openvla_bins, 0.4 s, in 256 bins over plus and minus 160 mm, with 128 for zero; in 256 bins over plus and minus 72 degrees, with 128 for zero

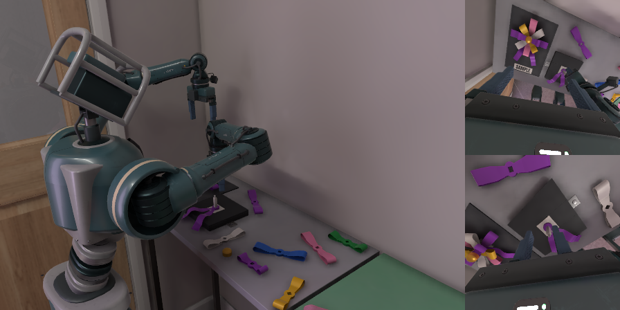R -40 106 1368, 4 94 35, 12 35 -93, 38. L -111 -135 1433, 4 93 36, 68 23 -69, 110. Base. Camera 689, -4 -94 -35

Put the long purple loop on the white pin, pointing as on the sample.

148 125 138 129 155 138 89 128 128 128 128 128 128 255 128 128 128
